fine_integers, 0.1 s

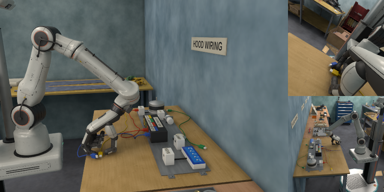R 349 -224 -6, -3 -13 -99, -99 13 1, 15, tips 24 41 155, 24 93 157, 9 61 105, -14 58 94, -30 55 85. Base. Camera 251 -1172 483, 29 93 -24, 95 -30 -2
34854,-22372,-595,20000,-22755,1273,1482,2439,4113,15491,2434,9308,15657,863,6142,10497,-1372,5757,9382,-2998,5541,8450,0,0,0

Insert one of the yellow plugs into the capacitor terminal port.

34779,-22328,-704,20057,-22643,1333,1495,2440,4106,15496,2426,9276,15624,858,6165,10533,-1377,5777,9342,-3041,5524,8443,-1,-2,0
